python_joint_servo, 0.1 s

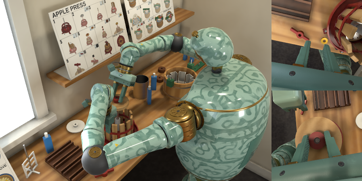R joints 104 -2 -84 81 -100 80 -36, 417 184 271, -5 50 -87, 99 10 0, 33. L joints 81 71 -69 127 -132 122 13, 373 311 181, 1 0 -100, 0 -100 0, 28. Torso joints 348. Base. Camera -287 916 1057, 51 -63 -59, -77 -63 1
right.servo_j([1.812, -0.040, -1.458, 1.406, -1.743, 1.401, -0.629])
right.gripper.move(0.033)
left.servo_j([1.421, 1.238, -1.197, 2.219, -2.306, 2.134, 0.228])
left.gripper.move(0.028)
torso.move(0.348)
base.move(0.000, 0.000, 0.000)

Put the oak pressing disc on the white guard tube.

right.servo_j([1.737, -0.032, -1.505, 1.436, -1.787, 1.331, -0.599])
right.gripper.move(0.023)
left.servo_j([1.421, 1.239, -1.197, 2.220, -2.306, 2.134, 0.228])
